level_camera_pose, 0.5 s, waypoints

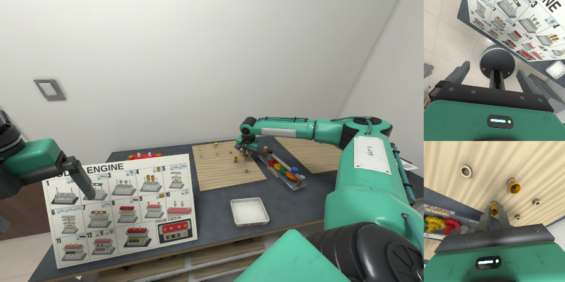R 200 510 628, 12 98 16, -84 1 55, 19. L -294 240 147, 0 100 0, 85 0 53, 110. Base. Head -32 33. Camera 557, 0 55 84, 100 0 0
R550628407512598516416501555019 L426560287500600500585500553110 B500500500 E500500

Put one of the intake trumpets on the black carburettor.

R548611406511598517416501554000 L427560287
